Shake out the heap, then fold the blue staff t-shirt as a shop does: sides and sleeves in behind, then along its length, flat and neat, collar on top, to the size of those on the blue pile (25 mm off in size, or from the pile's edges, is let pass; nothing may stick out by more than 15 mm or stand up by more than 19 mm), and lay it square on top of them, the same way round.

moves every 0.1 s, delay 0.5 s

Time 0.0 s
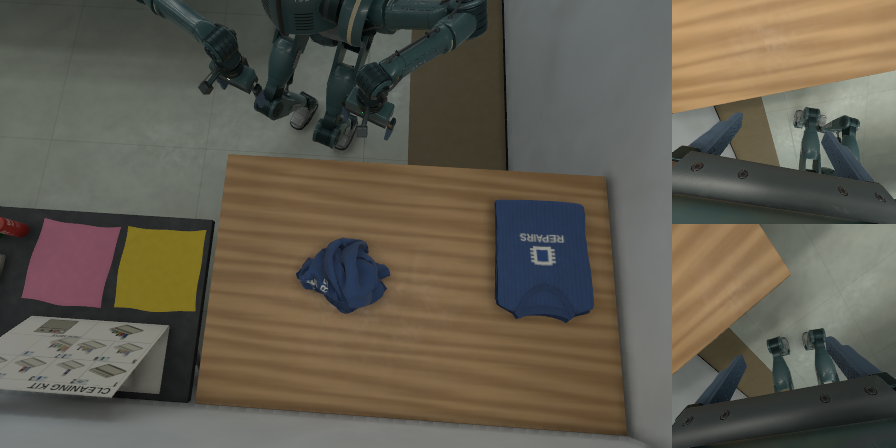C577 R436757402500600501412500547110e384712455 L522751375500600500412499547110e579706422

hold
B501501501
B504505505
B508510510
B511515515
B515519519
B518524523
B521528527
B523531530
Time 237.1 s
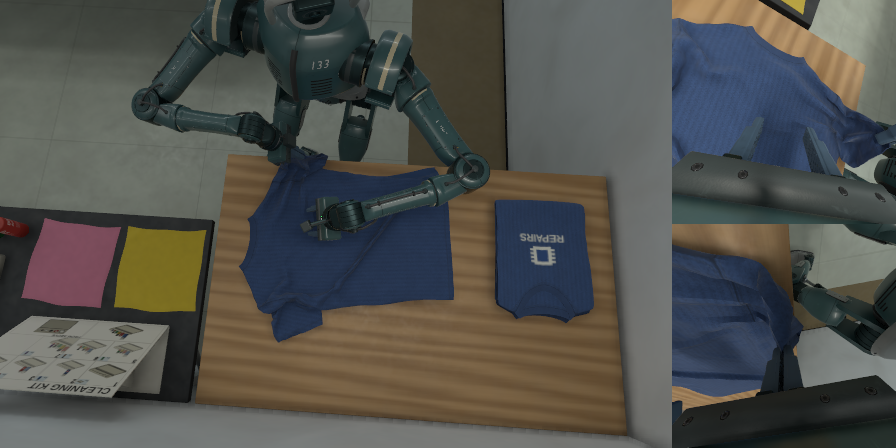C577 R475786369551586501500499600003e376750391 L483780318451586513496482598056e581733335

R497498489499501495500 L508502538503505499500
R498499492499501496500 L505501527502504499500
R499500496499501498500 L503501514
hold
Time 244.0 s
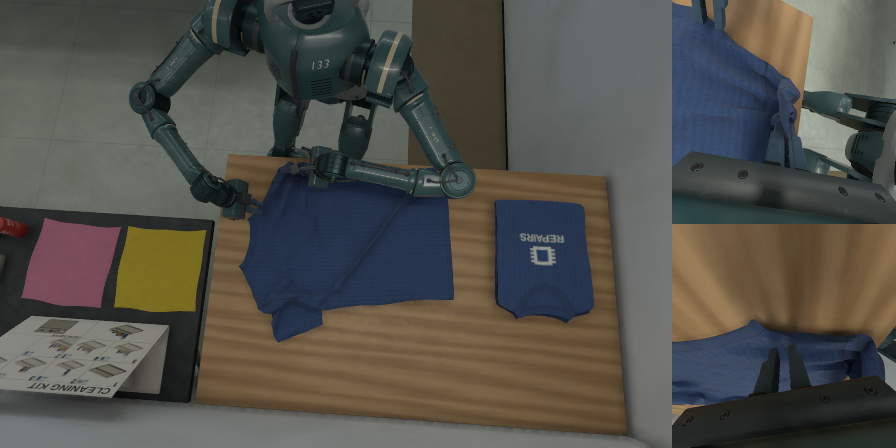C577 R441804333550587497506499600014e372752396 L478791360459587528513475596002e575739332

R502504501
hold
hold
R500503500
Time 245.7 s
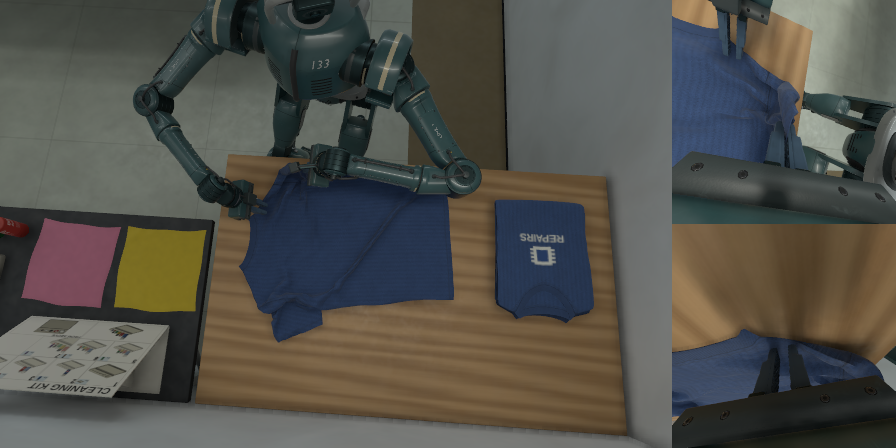C577 R444810334550586497506500600014e373755397 L479779355459588524511479597002e576734332

L498499466502500498500
L498504467504501498500
L498509468506502498500
L498512469506501498500
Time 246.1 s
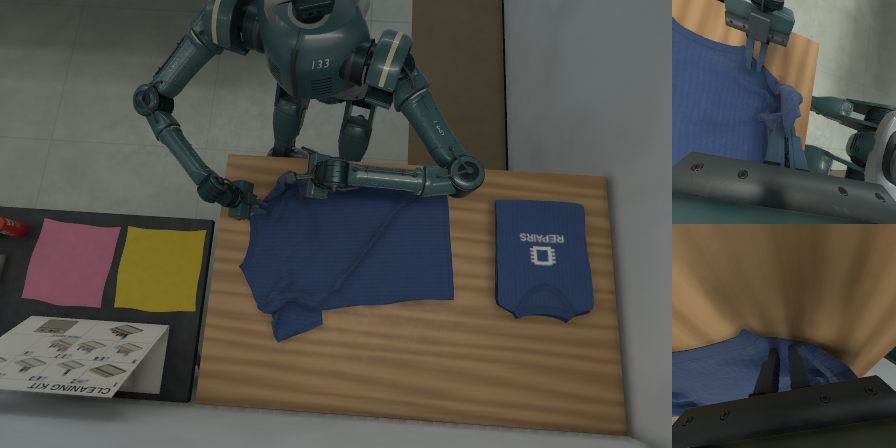C577 R444810334550586497506500600014e373755397 L478771344459588524512479597002e575729331

L497514471505501498500
L498516472505501497500
L498519473506501496500e481504493
L498522475506502496500
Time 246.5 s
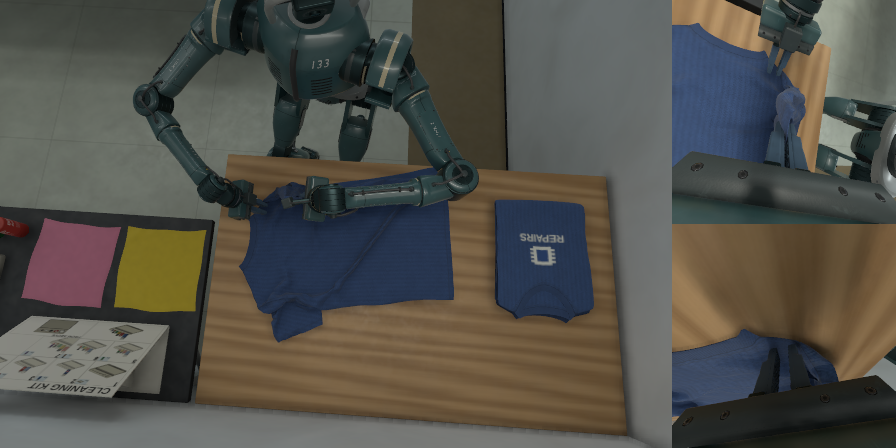C577 R444810334550586497506500600014e373755397 L477771329462588528512475596002e572730329

L499524478505502497500
L499527480505501497500
L499529482505501497500
L499530485505502497500
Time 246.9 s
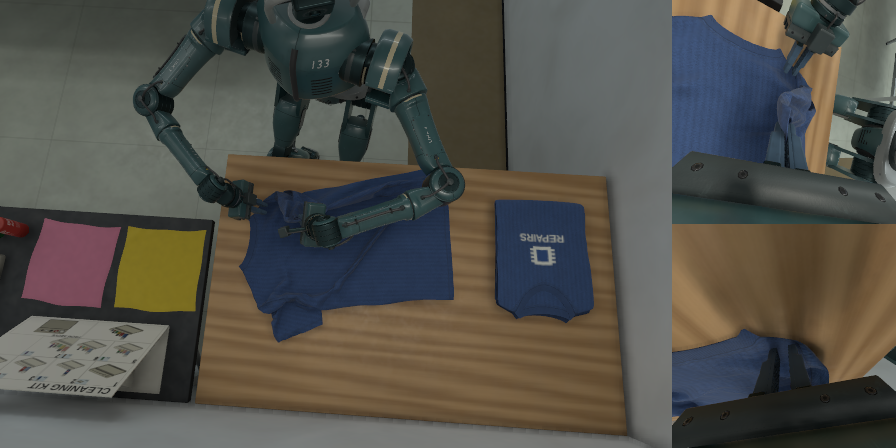C577 R444810334550586497506500600014e373755397 L476777318465587536513467593002e565733327

L499531487504501497500
L499531489503501498500
L500526492502501499500
L500519495502500499500
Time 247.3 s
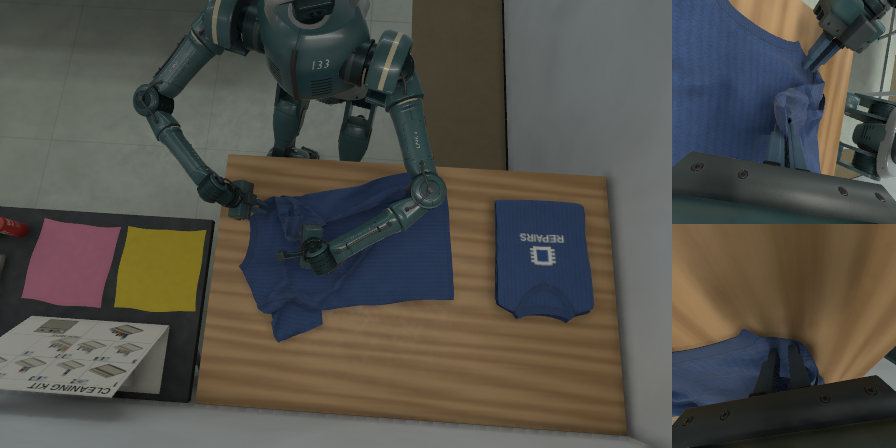C577 R444810334550586497506500600014e373755397 L475788307471584545514457589002e555737324

L500510498
hold
hold
hold
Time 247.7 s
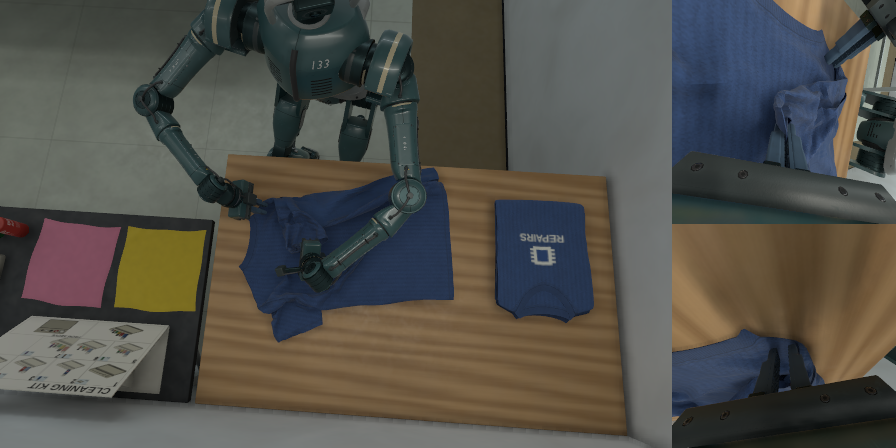C577 R444810334550586497506500600014e373755397 L475801302475582551514451586002e545743323

hold
hold
hold
hold
hold
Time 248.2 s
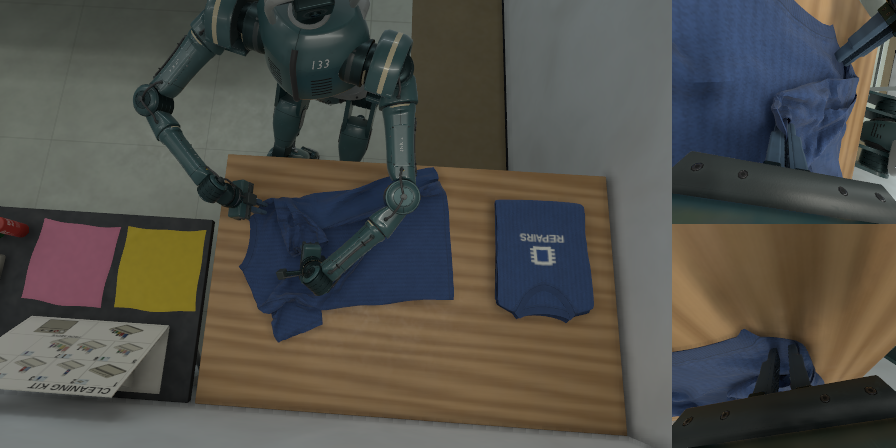C577 R444810334550586497506500600014e373755397 L475805301475582552514450586002e542746324

hold
L499496497
L499491493
L499489488
L499491485
L499497483499500499500
L499502483498500499500
L499506485498500499500
L499507489498500499500
